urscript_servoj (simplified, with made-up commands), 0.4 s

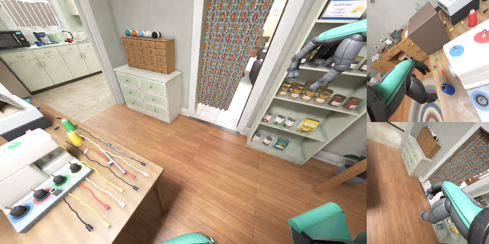R joints 93 113 -47 128 103 -80 20, 314 -398 544, 14 0 -99, 99 0 14, 44, tips 16 17 125, 24 76 125, 6 76 125, -10 40 66, -21 39 59. L joints 45 98 -62 81 68 -47 57, 387 707 239, 0 -1 -100, -55 -84 1, 64, tips 15 -7 124, 24 -86 125, 7 -86 125, -10 -40 66, -22 -39 59. Torso joints 332. Base. Head -15 38. Camera 103 -23 658, 73 -21 -65, -27 -96 1
right: servoj([1.6171, 1.9791, -0.8191, 2.2388, 1.8007, -1.4023, 0.3471])
right: rq_move(139)
right: set_thumb([0.016, 0.017, 0.125])
right: set_index([0.024, 0.076, 0.125])
right: set_middle([0.006, 0.076, 0.125])
right: set_ring([-0.010, 0.040, 0.066])
right: set_little([-0.021, 0.039, 0.059])
left: servoj([0.7897, 1.7044, -1.0883, 1.4169, 1.1815, -0.8137, 0.9986])
left: rq_move(85)
left: set_thumb([0.015, -0.007, 0.124])
left: set_index([0.024, -0.086, 0.125])
left: set_middle([0.007, -0.086, 0.125])
left: set_ring([-0.010, -0.040, 0.066])
left: set_little([-0.022, -0.039, 0.059])
set_torso([0.332])
set_base([0.000, 0.000, 0.0000])
set_head([-0.2699, 0.6627])

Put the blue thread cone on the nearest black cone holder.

right: servoj([1.6171, 1.9797, -0.8193, 2.2386, 1.8009, -1.4025, 0.3463])
right: rq_move(138)
right: set_ring([-0.010, 0.041, 0.065])
left: servoj([0.7017, 1.5728, -1.1636, 1.2989, 1.0648, -0.6647, 1.1280])
left: set_middle([0.006, -0.086, 0.125])
left: set_ring([-0.010, -0.040, 0.065])
left: set_little([-0.021, -0.039, 0.059])
set_base([0.000, 0.000, -0.0001])
